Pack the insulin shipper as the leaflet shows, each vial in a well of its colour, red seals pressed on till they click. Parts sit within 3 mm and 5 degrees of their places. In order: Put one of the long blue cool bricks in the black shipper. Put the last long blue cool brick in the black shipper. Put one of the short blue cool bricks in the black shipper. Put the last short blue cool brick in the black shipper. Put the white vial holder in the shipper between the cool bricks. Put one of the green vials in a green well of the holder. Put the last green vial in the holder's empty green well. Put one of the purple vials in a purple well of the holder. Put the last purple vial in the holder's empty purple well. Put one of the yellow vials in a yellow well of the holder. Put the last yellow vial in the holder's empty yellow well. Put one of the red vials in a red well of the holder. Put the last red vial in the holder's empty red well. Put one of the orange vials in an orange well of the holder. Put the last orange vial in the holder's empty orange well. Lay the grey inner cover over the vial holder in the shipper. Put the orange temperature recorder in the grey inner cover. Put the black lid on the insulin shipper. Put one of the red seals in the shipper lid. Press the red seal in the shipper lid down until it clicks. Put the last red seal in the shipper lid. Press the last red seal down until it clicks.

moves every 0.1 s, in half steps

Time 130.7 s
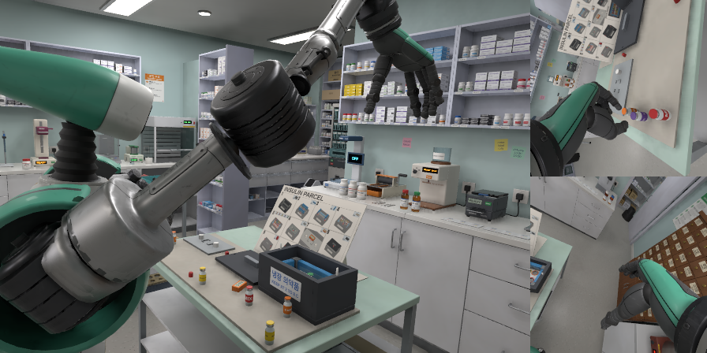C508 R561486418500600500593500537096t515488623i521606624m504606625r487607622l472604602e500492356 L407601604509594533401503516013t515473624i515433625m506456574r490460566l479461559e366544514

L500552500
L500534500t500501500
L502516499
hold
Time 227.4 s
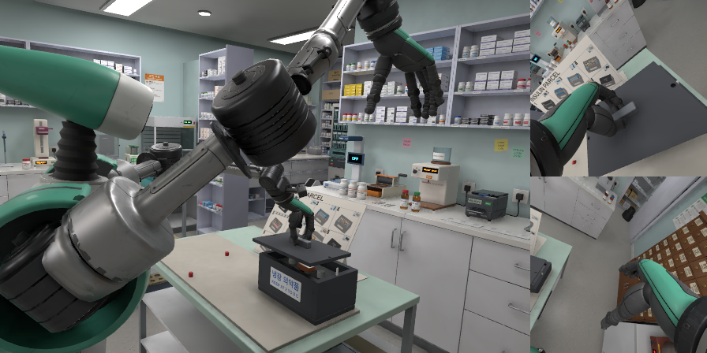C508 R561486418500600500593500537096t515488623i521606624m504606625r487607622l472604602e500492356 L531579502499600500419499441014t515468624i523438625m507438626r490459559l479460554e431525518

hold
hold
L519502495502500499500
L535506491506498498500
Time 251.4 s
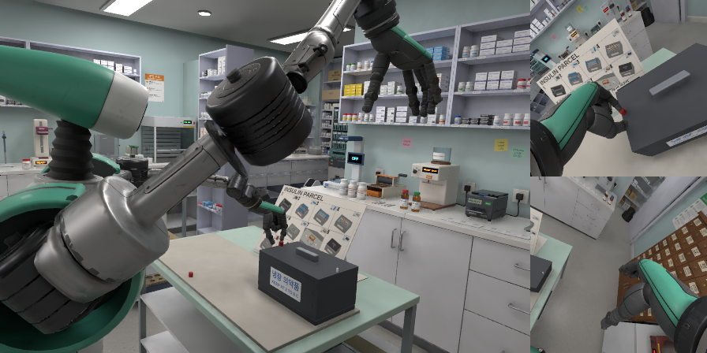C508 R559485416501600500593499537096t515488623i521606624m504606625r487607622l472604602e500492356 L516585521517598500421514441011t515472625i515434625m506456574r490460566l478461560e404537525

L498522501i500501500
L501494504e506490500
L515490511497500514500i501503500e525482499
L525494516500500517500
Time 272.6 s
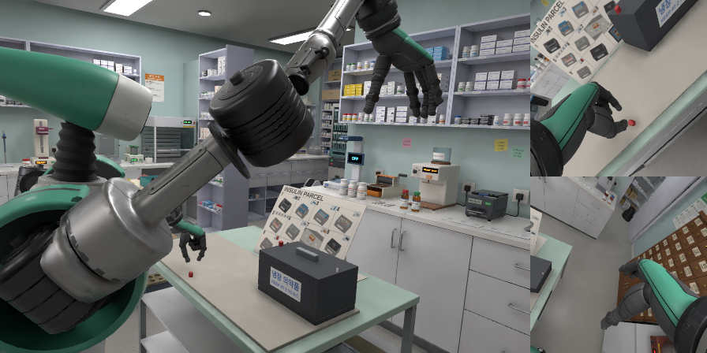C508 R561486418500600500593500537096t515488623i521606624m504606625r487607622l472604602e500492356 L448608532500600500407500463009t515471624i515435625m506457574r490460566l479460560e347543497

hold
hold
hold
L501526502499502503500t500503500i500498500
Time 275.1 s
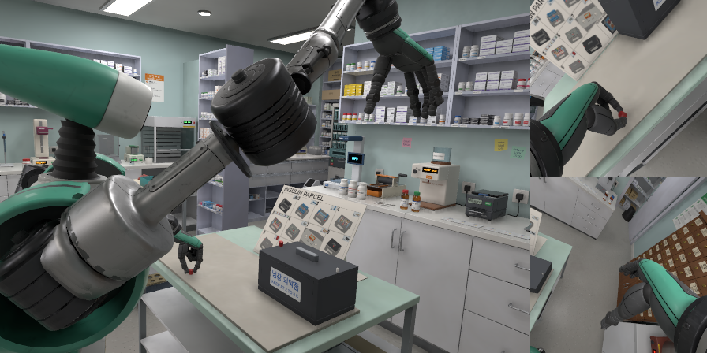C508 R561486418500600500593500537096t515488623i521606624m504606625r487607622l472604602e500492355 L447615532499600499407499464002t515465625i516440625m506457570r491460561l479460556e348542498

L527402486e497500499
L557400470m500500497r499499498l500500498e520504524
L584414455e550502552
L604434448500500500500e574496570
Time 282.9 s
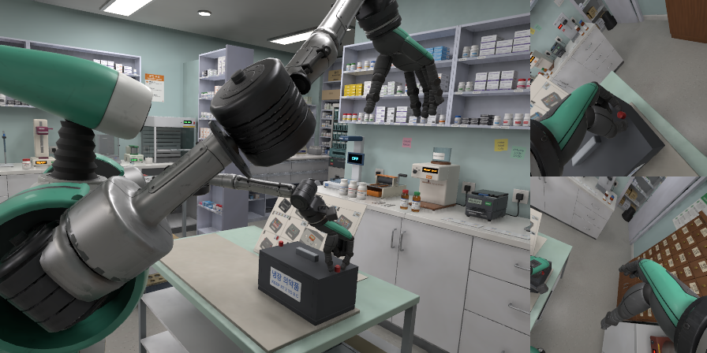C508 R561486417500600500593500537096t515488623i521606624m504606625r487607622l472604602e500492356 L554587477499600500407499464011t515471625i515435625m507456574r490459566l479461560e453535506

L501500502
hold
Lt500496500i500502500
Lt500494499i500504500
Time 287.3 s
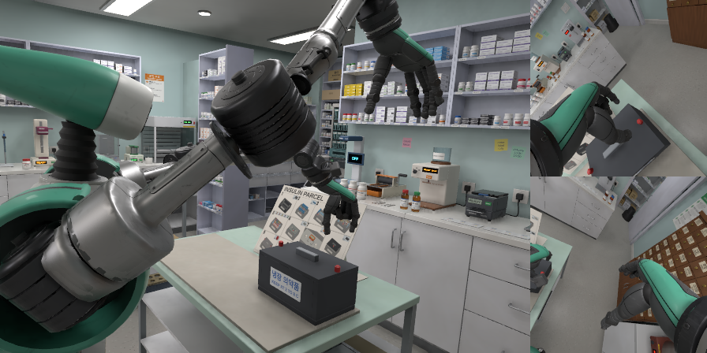C508 R561486418500600500593500537096t515488623i521606624m504606625r487607622l472604602e500492356 L554562477499600500407499464039t515491625i515416626m507457574r491460566l479461559e453524503

hold
hold
hold
hold
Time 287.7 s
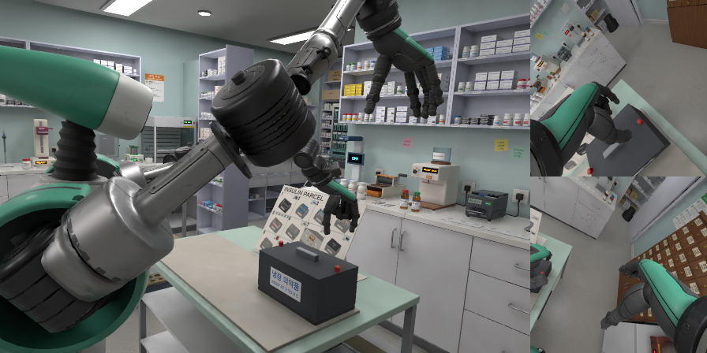C508 R561486418500600500593500537096t515488623i521606624m504606625r487607622l472604602e500492356 L554562477499600500407499464039t515491625i515416626m507457574r491460566l479461559e453524503

done
